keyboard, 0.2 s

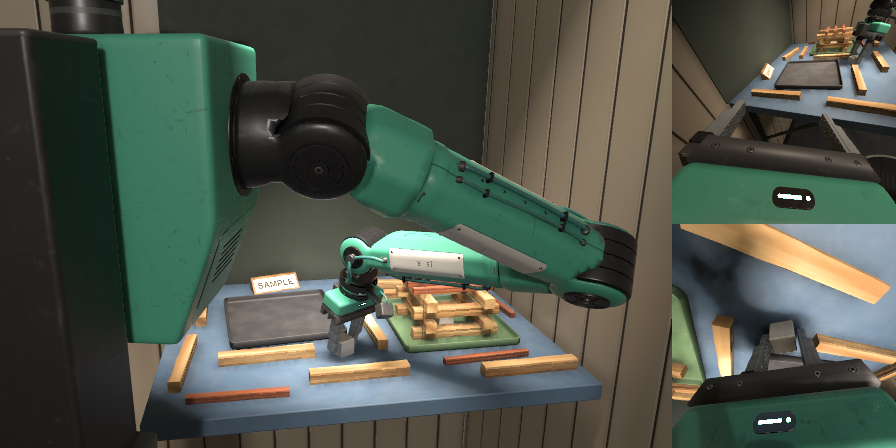R 14 484 966, -19 96 23, -77 0 -64, 39. L -473 398 1029, 83 24 50, 43 30 -85, 110. Base. Camera 510, 0 25 97, 100 0 0

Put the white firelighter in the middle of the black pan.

R> x11
